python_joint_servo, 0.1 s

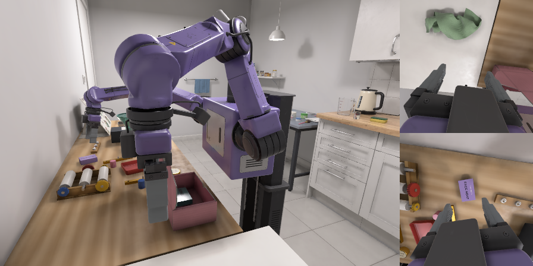R joints 119 45 54 68 -39 -87 18, 641 -353 118, 18 8 -98, 38 -92 0, 71. L joints 164 -14 -43 106 47 -87 -22, 399 430 240, 0 0 -100, 0 -100 0, 94. Torso joints 676. Base. Camera 420 765 447, -28 -92 -28, -96 29 1
right.servo_j([2.069, 0.781, 0.945, 1.184, -0.681, -1.516, 0.319])
right.gripper.move(0.071)
left.servo_j([2.865, -0.241, -0.752, 1.847, 0.821, -1.510, -0.388])
left.gripper.move(0.094)
torso.move(0.676)
base.move(0.000, 0.000, 0.000)

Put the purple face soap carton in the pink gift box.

right.servo_j([1.971, 0.743, 0.931, 1.133, -0.718, -1.404, 0.275])
left.servo_j([2.863, -0.241, -0.751, 1.844, 0.821, -1.511, -0.386])
